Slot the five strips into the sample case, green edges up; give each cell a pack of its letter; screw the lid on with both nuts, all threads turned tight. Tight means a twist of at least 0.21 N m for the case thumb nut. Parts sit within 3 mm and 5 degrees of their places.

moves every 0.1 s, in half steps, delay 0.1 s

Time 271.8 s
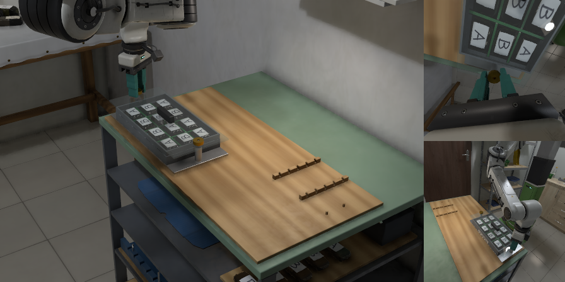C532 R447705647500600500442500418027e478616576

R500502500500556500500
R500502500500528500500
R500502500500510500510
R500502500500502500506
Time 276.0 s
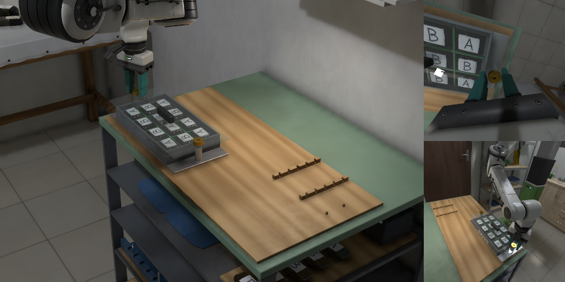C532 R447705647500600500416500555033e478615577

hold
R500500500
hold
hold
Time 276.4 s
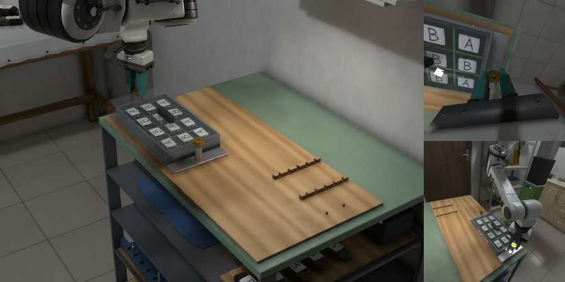C532 R447705647500600500416500555025e478615577

hold
R500500500500546500495
R500500500500592500500
R500500500500612500500
R500500500500612500500
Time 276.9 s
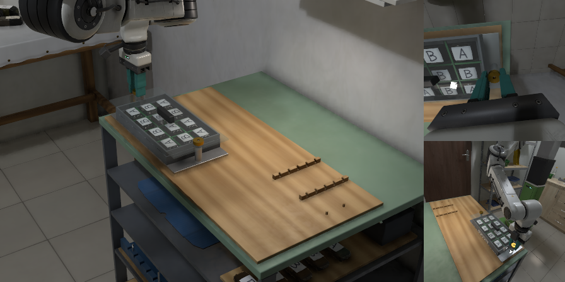C532 R447705647500600500446500584025e478615577

R500500500500612500500
R500500500500614500500
R500500500500614500500
R500500500500614500500
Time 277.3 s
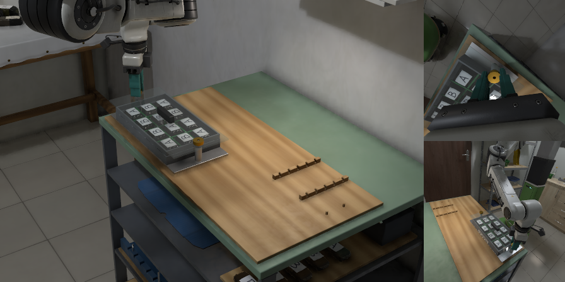C532 R447705647500600500525500597025e478615577

R500500500500614500500
R500500500500612500500
R500500500500612500500
R500500500500614500500
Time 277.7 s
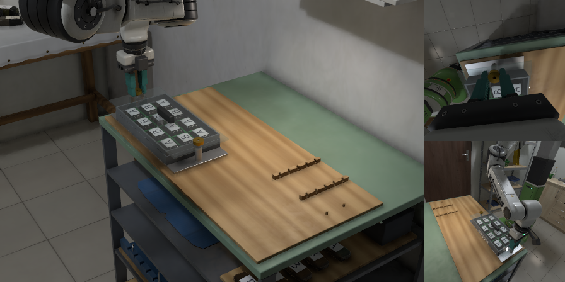C532 R447705647500600500588500548025e478615577

R500500500500614500500
R500500500500614500500
R500500500500614500500
R500500500500612500500
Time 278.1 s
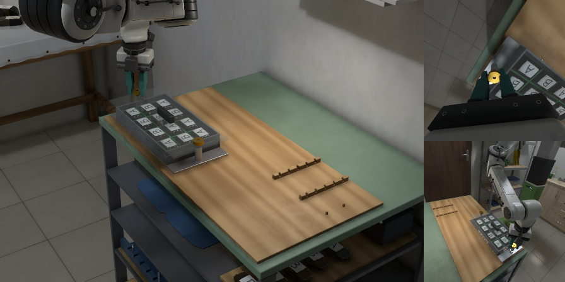C532 R447705647500600500595500468025e478615577

R500500500500612500500
R500500500500614500500
R500500500500614500500
R500500500500614500500
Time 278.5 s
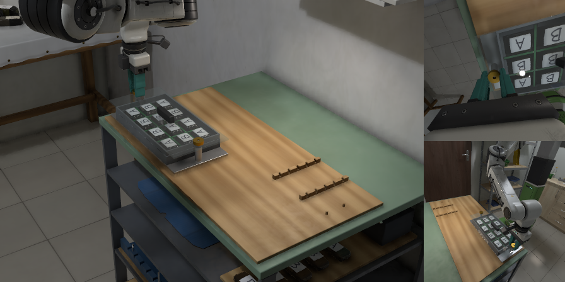C532 R447705647500600500541500409025e478615577

R500500500500614500500
R500500500500614500500
R500500500500612500500
R500500500500608500500
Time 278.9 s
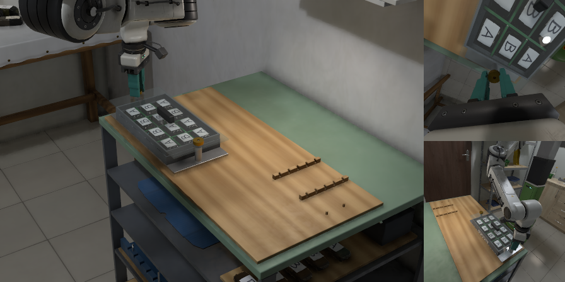C532 R447705647500600500461500408025e478615577

R500500500500586500500
R500500500500558500500
R500500500500530500500
R500500500500510500510
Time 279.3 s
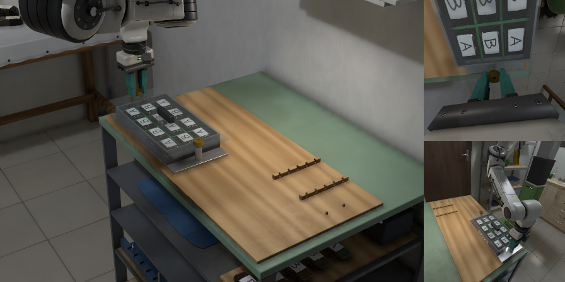C532 R447705647500600500419500442025e478615577

R500500500500502500508
hold
hold
hold
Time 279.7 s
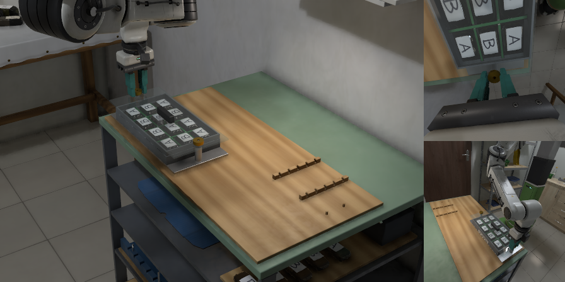C532 R447705647500600500417500444031e478615577

hold
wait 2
R500500500500454500500
R500500500500408500500
R500500500500388500500
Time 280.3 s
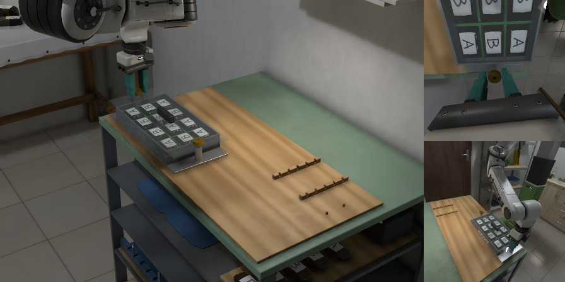C532 R447705647500600500432500427033e478615577

R499498498500388500500
R499498498500388500500
R500500500500388500500
R500500500500386500500
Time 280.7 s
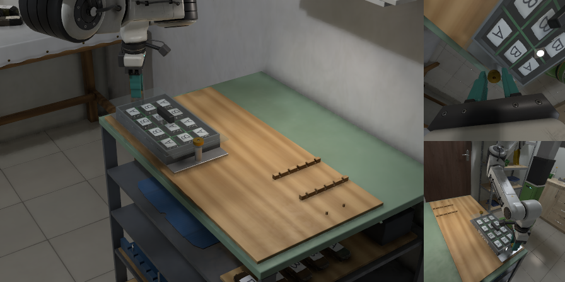C532 R447705647500600500506500400033e478615577

R500500500500386500500
R500498500500388500500
R500500500500388500500
R498500501500386500500
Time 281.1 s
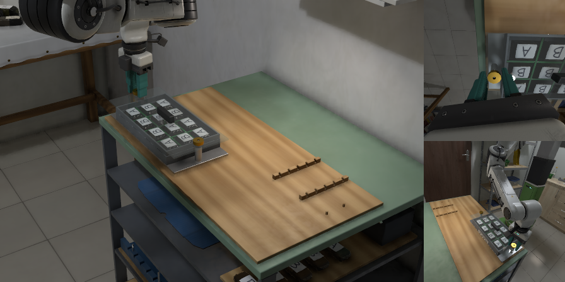C532 R447705647500600500577500436033e478615577

R500500500500386500500
R499498498500388500500
R500498500500388500500
R500500500500388500500
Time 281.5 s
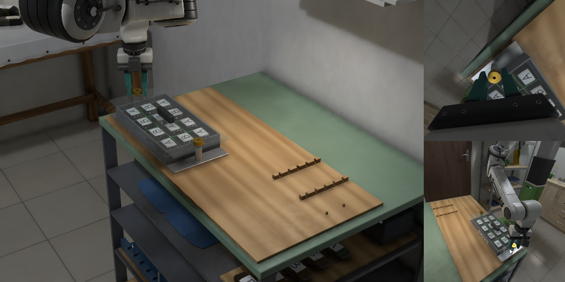C532 R447705647500600500599500513033e478615577

R500500500500388500500
R499500498500386500500
R500498500500386500500
R500498500500388500500
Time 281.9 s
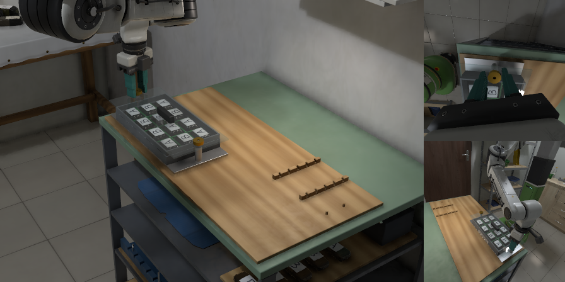C532 R447705647500600500558500582033e478615577

R500498500500388500500
R500500500500388500500
R500500500500388500500
R500500500500386500500
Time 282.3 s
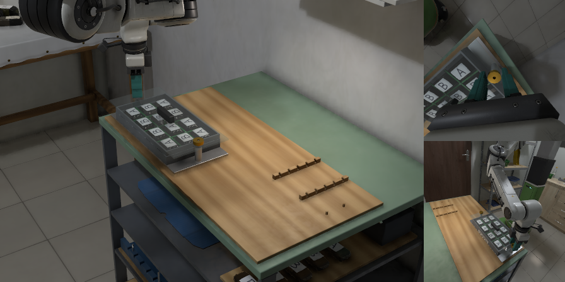C532 R447705647500600500480500598033e478615577

R500500500500386500500
R500500500500388500500
R500500500500392500500
R499498498500414500500
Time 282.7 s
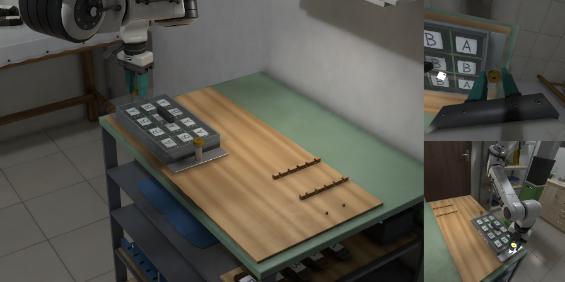C532 R447705647500600501415500553033e478615577

R499498498500442500500
R500498500499470498500
hold
R500500500
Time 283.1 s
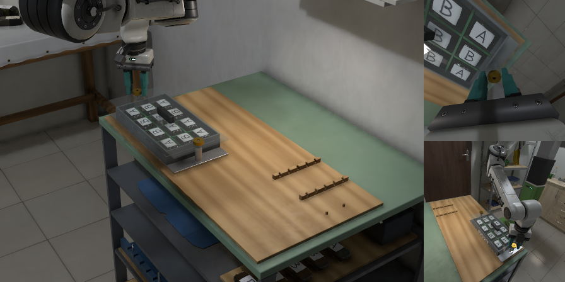C532 R447705647500600500402500518033e478614577

R500500500500500500488
hold
hold
hold
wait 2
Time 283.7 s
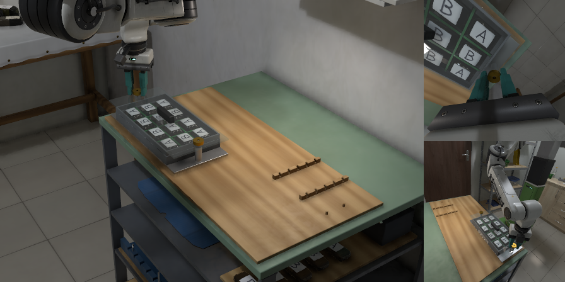C532 R447705647500600500402500518026e478614577

hold
R499500498500500500495
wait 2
R499500498500546500500
R499500498500592500500
R499500498500612500500
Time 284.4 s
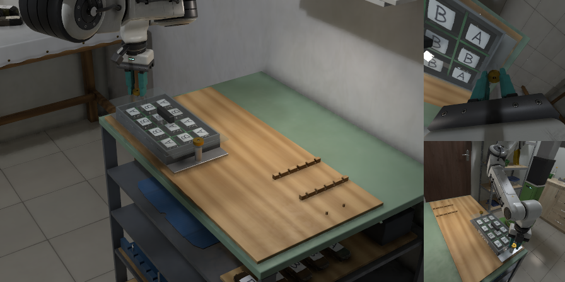C532 R447705647500600500408500539025e478614577

R499500498501614502500
R499500498500614500500
R499500498500614500500
R497500499500614500500
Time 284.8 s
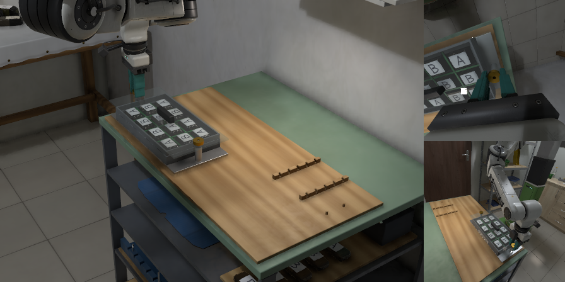C532 R447705647500600500465500594025e478615577

R498500501500612500500
R498500501500612500500
R498500501500612500500
R500500500500614500500
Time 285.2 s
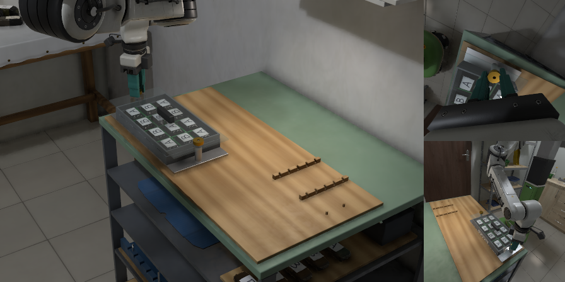C532 R447705647500600500545500589025e478615577

R500500500500614500500
R498500501500614500500
R498500501502612499500
R498500501502612499500
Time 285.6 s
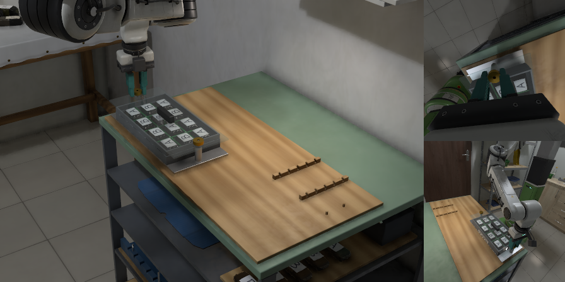C532 R447705647500600500596500528025e478615577

R500500500500612500500
R500500500500614500500
R500500500500614500500
R500500500500614500500e501508497
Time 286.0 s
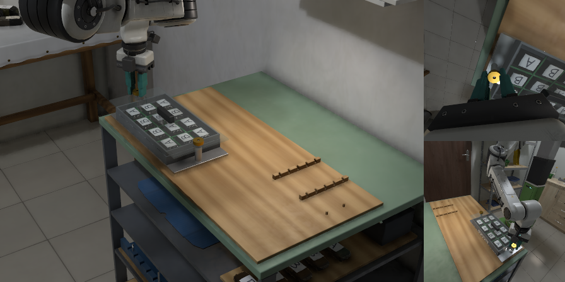C532 R447705647500600500586500449025e478615577

R500500500500612500500
R500500500500612500500
R500500500500614500500
R500500500500614500500
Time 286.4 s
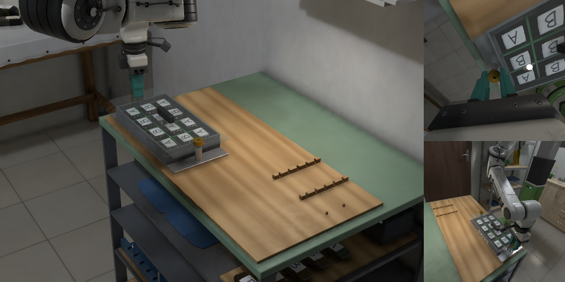C532 R447705647500600500521500402025e478616577

R500500500500612500500
R500500500500612500500
R500500500500610500500
R500500500500586500500
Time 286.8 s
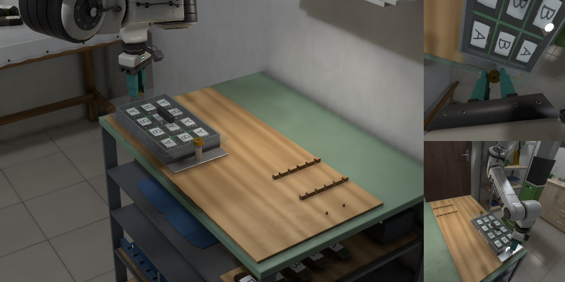C532 R447705647500600500443500418025e478616576

R500500500500558500500
R500500500500530500500
R500500500500510500510
R500500500500502500508
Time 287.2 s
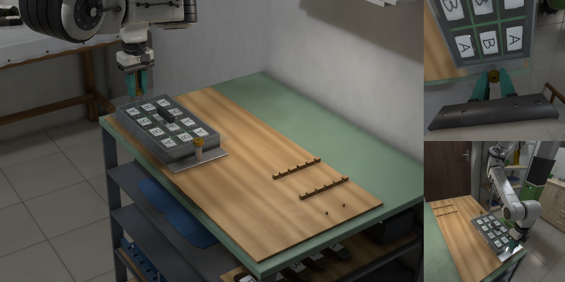C532 R447706647500600500417500444025e478616576

hold
hold
hold
hold
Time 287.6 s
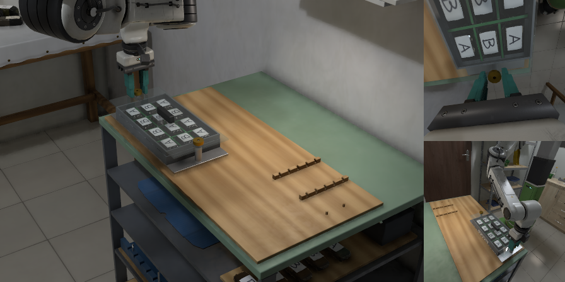C532 R447706647500600500417500444033e478616576

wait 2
R499500498500454500500
R499500498500408500500
R500498500500388500500
R500498500500388500500
